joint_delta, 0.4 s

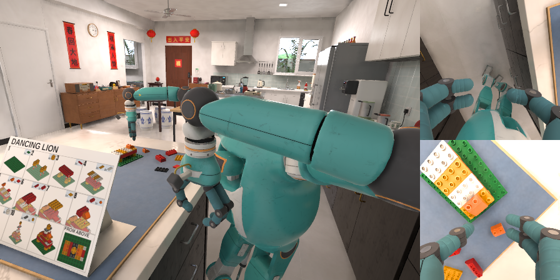R joints 78 105 -76 70 -72 88 -104, 363 -661 121, -1 -1 -100, -4 -100 1, 45, tips 0 -32 146, 12 31 146, -12 31 147. L joints 110 85 -73 124 -63 94 0, 344 239 202, -1 0 -100, 45 -89 0, 41, tips 0 30 129, 12 -29 130, -12 -29 130. Torso joints 477. Base. Camera 505 598 502, -43 -85 -31, -90 44 4

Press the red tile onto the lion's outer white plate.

R500502500502501499499499t500500500i500500500m500500500 L500501500502501500501501t500500501i500499500m500499500 B478504455
